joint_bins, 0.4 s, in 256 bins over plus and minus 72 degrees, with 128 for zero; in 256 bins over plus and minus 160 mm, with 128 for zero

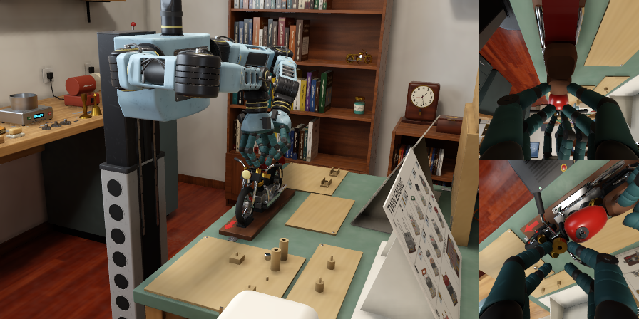R joints 94 29 -100 123 83 -87 38, 353 -73 983, 11 -8 -99, 55 83 0, 19, tips 19 -16 131, 19 19 131, -19 16 131, -19 -19 131. L joints 80 63 -99 132 -89 44 63, 338 46 972, 1 -62 -79, 100 0 1, 22, tips 18 19 130, 19 -19 130, -19 -13 128, -19 13 128. Torso joints 742. Base. Camera 803 -1242 1370, -38 88 -29, 91 40 2

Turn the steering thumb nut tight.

127 127 129 126 131 124 168 8 128 130 127 128 124 127 128 124 127 128 132 127 128 128 128 128 128 128 128 14 128 128 128 128 128 128 128 128 128 128 128 128 129 128 128 128
